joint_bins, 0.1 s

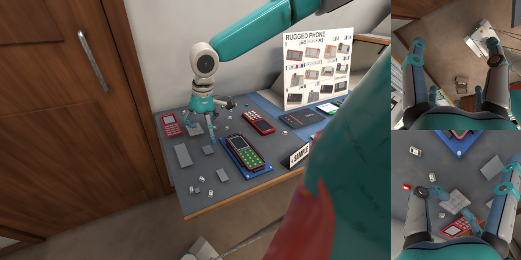R joints 47 63 -78 101 69 -62 -13, 383 -335 837, -2 2 -100, 42 91 1, 33, tips 0 -23 111, 96 0 109, 0 23 111, -96 0 109. L joints 85 54 -58 99 -81 104 -25, 452 200 1199, 0 0 -100, 0 -100 0, 126, tips 0 73 123, 73 0 123, 0 -73 123, -73 0 123. Torso joints 564. Base. Head -45 43. Camera 135 -59 1163, 52 -52 -68, -71 -71 0

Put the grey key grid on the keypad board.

129 125 128 123 129 128 126 58 128 128 128 128 128 128 128 128 128 127 128 128 128 128 128 128 128 128 128 255 128 128 128 128 128 128 128 128 128 128 128 128 128 128 128 128 128 128
